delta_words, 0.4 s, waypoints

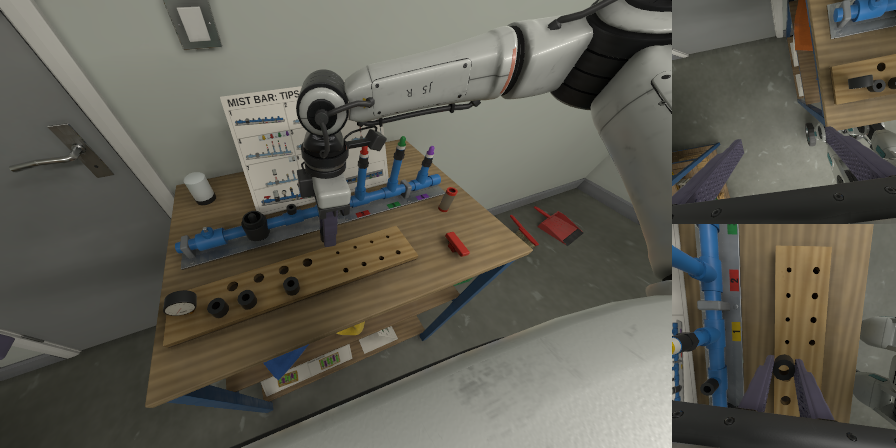R -17 370 298, -1 100 0, 24 0 -97, 31. L -444 275 38, 0 100 0, 95 0 31, 128. Base. Head -18 49. Camera 464, 0 75 66, 100 0 0

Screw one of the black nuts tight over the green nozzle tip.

R right 88 up 95 away 70 tipaway 0 close 10 L up 1 away 1
